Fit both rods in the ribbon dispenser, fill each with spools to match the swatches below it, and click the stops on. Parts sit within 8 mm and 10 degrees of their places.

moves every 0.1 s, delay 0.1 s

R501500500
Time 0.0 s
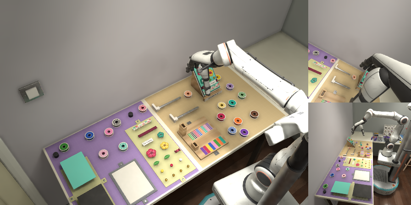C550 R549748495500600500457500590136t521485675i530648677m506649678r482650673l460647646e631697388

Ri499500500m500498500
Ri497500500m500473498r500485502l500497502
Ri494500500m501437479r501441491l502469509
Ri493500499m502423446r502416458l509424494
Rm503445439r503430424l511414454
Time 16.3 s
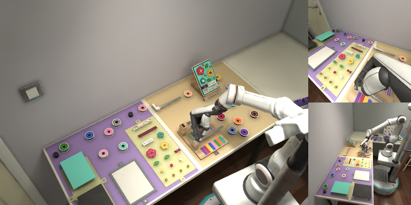C550 R549807457485584448429528565000t518549678i526560674m509564590r485561579l469559572e625696392

R500495500
R501493499i505476486
R501494499t509545481m500500499r500501500
Ri505476486
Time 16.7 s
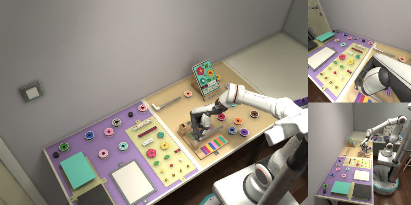C550 R549805457485584448429527565000t517551678i526562674m509564590r485561579l469559572e626697390

Rt509546481i505475486
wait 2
Rt508538485i504481490m500500501
Rt507530489i503489494m500501498r500501497l500501498
R501501501t505524491i502494496m500501496
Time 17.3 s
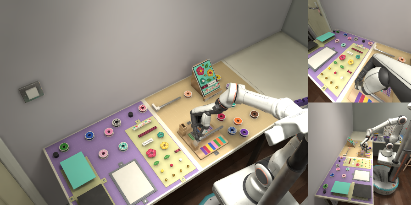C550 R549805457485584448429527565000t517552678i525563675m509564589r486561580l469559572e626697390

Rt504521493i499497498r500501497l499501497
Rt504505498i494504501m500501496r500501497l499501498
R500500500t506496501i497507502m500501500r500502499l500501499
Ri499506502m500499505r500499503l502498503
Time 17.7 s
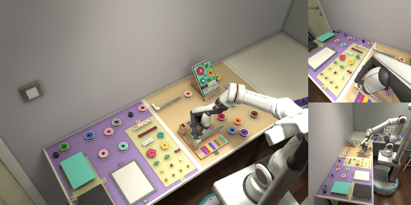C550 R549805457485584448429527565000t512562674i527567676m509565584r486562576l467561569e626697390

R500498500502500499500t507495501i500508502m500498507r500500504l502498504
R499495500505501496500t507484502i500518504m500497509r500498504l502496505
R497492499509501493500t505474502i499527503m500500511r500497507l501496509
R496491498512501491500t501475501i497527501m500499514r500497508l501497512
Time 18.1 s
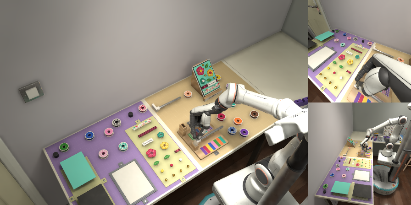C550 R549804457487586451430527566000t518555675i527577678m509563591r486561580l469559573e627697388

R496491498514501490500t501484500i497517499l501499509
R497493498515501489500t501494500i497507499l501500505
R497495497515501489500t501499500i498501499r500500503
R497497496514501490500t501501500i499499499
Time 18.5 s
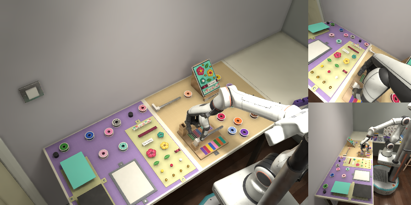C550 R548801457500595469435524573030t520531676i523602679m509562605r486558588l469555584e636699383

R497499495514501490500r500500503
R498502495514501490500i499499500r499500503
R499504494514501489500
R500506493514501489500r500499502
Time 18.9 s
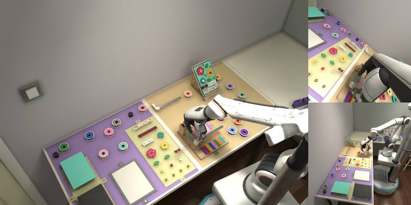C550 R548801457515598490440517578029t520531676i522601678m509562605r486558592l470555585e643700386

R499507493515502489500t501501500
R500509493514502489500
R500510494512501490500
R502511494510500493500
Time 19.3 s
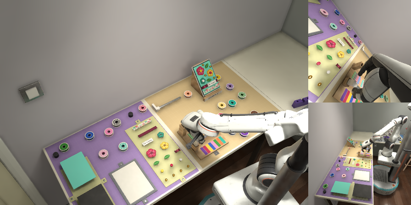C550 R549804455531595510445509583028t521532676i522602678m509562605r486557593l470555585e641698394

R502509495506500495500
hold
hold
hold
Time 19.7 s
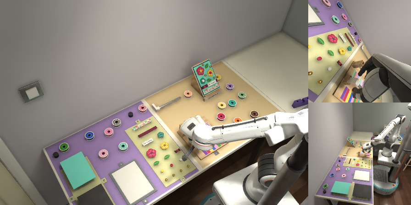C550 R549807454538590520446504584028t521532676i522601678m509562605r486557594l470555585e636697398

R502503502t500501501i499498500
R502506504t500503501i499495500
R502507504t500504500
R502507502t500505500i500494500
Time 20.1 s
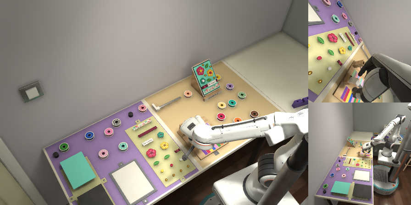C550 R550808455538590519446505584027t521533677i521600678m509562605r486557594l470555585e635697398

R502505501t500505500i500494500
R501503501t500504500i500494500
Rt500504500i500494500
Rt500505500i501494500
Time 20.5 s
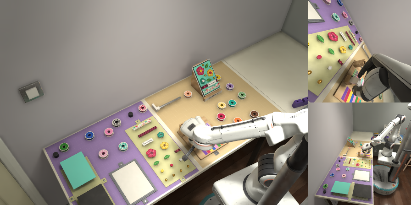C550 R550810455538591519446505584017t521539677i521593678m509562605r486557594l470555585e634697398

R500500501i501494500
Rt500505500i501494500
Rt500505500i501494500
Rt500501499i500498499
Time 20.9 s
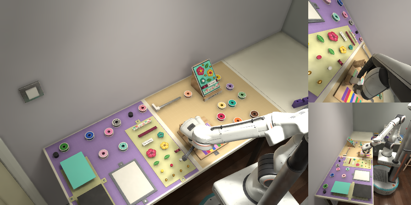C550 R550811455538590519446505584010t522543677i522586679m509562605r486557594l470555585e633697398

Rt501514496i502485495m500500498r500500498l500500498
Rt502528490i504472489m500499495r500500496l501500496
Rt504538485i507463483r500500496
R500500501m500500495r500500496l501501496
R499501501i507463483m500500495r500500496l501501496
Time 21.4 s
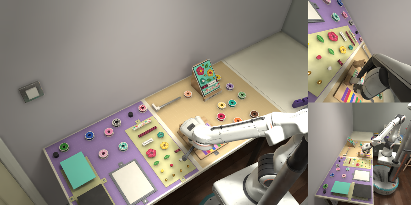C550 R550811456538591519446505584005t522546676i522583678m509561601r486557590l470555582e633697398

R499504501r500501496
R500508501t504536486m500500496r500501496l501501497
R501511500t505536486m500500496r500501496l500501497
R501513500
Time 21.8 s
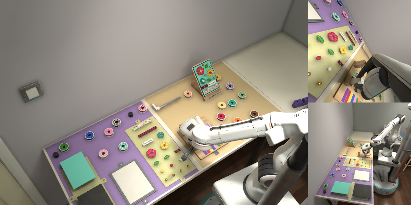C550 R549811456538591520446505584005t520547676i523584678m509562596r486558585l470557577e632696398

R502515499499500500500m500500496r499501496l500501497
R503515499
Rm500501497r499502498l500501498
hold
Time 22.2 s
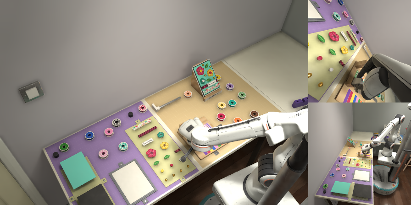C550 R548814456537591519446504584004t517547675i523584678m509562591r486559581l470558574e630696399

Rm500502498r500502499l500501499
hold
R504509500
R504510499
R505512499
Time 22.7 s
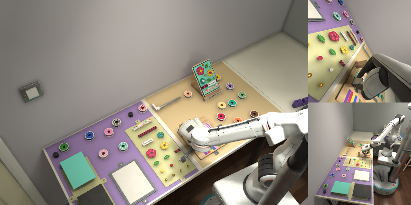C550 R548814456537591520446504584006t517547675i523583678m510564589r486561580l469559572e630696399

R505513499
R505512499
hold
hold
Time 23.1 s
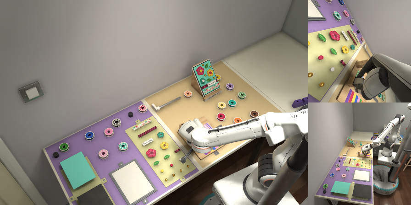C550 R548816456537591520446504584005t517547675i523584678m510564589r486561580l469559572e629696399

hold
R504506500t504518494i503480493
R503503500t499500500i500499500
R503501500t500499500i500501500
R504499500t500499500i500501500
R503493500t500498500i500501500
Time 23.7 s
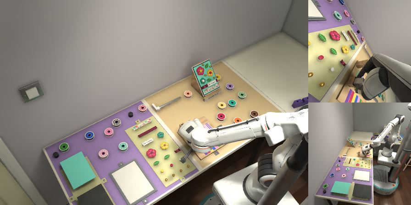C550 R548816456537591519445505584008t517546676i522586679m510564589r486561580l469559572e629696399

R502487499t500497500i500501499
R500480499t502492501i500508499m500497504r500500504l501498503
R500477499t503488501i499514499m500499505r500498505l501496505
R500479499t503491501i499513499m499498511r500497510l501497507
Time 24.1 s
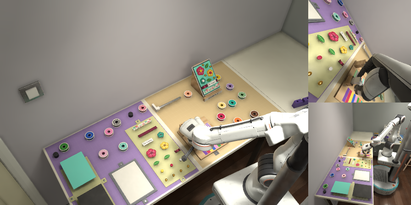C550 R549811456537591519445505584014t517542676i522591678m510564590r486560580l469559573e633697398

R500483500t502495500i499505500m499500509l500499504
R500491500m499500509r500500505l501500503
Rt501499500m500500503r500500503l501500502
Ri500498500m500500503r500500503l501500502
